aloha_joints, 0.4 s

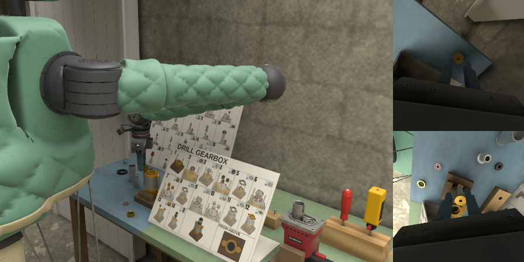R joints 87 26 -112 125 73 -72 -16, 521 25 139, 0 0 -100, 89 46 0, 28. L joints 69 39 -87 72 -103 75 -39, 912 316 48, 0 0 -100, 96 28 0, 25. Torso joints 745. Base. Camera -545 -955 762, 78 53 -32, 57 -82 1
[1.208, 0.684, -1.519, 1.265, -1.797, 1.312, -0.680, 0.22, 1.519, 0.451, -1.963, 2.175, 1.273, -1.263, -0.273, 0.25, 0.745, 0.000, 0.000, 0.000]

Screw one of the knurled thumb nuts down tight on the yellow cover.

[1.208, 0.684, -1.519, 1.265, -1.797, 1.312, -0.680, 0.22, 1.532, 0.469, -1.973, 2.171, 1.281, -1.250, -0.295, 0.25, 0.745, 0.000, 0.000, 0.000]
